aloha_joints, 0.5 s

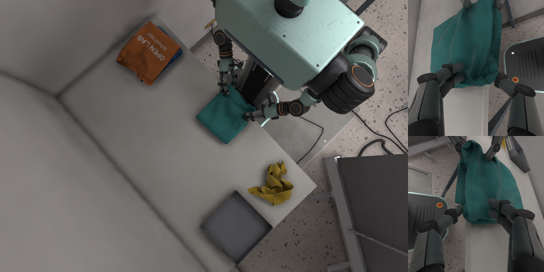R joints -57 -6 97 85 -42 -87, 122 -55 25, 49 66 -57, 79 -5 61, 44, tips 0 -31 145, 12 29 146, -12 30 147. L joints -58 -3 104 74 -35 -78, 139 89 26, 49 -55 -68, -79 6 -62, 43, tips 0 31 145, 12 -29 146, -12 -29 147. Torso joints 870. Base. Camera 463 100 1322, -8 -7 -99, -69 73 0
[-1.013, -0.046, 1.808, 1.295, -0.618, -1.358, 0.34, 0.000, 0.031, 0.145, 0.012, -0.029, 0.146, -0.012, -0.029, 0.147, -0.989, -0.112, 1.689, 1.475, -0.728, -1.523, 0.35, 0.000, -0.031, 0.145, 0.012, 0.029, 0.146, -0.012, 0.030, 0.147, 0.870, 0.000, 0.000, 0.000]

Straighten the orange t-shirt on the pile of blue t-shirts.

[-1.015, -0.045, 1.804, 1.305, -0.616, -1.369, 0.21, 0.000, 0.019, 0.142, 0.012, -0.020, 0.144, -0.012, -0.020, 0.144, -0.991, -0.114, 1.683, 1.481, -0.727, -1.535, 0.24, 0.000, -0.021, 0.143, 0.012, 0.022, 0.145, -0.012, 0.022, 0.145, 0.870, 0.000, 0.000, 0.000]
